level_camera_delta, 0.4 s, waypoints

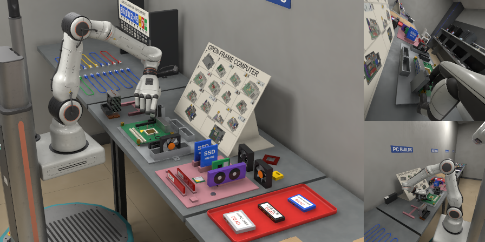R -129 1062 2307, 0 99 -17, -7 -17 -98, 4, tips 25 47 154, 25 83 156, 9 63 99, -14 59 88, -31 59 79. Base. Camera 1888, 0 42 91, 100 0 0

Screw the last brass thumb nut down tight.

R500500500500500500497t486503500i513497500m500500500r500500500l500500500 B500500500
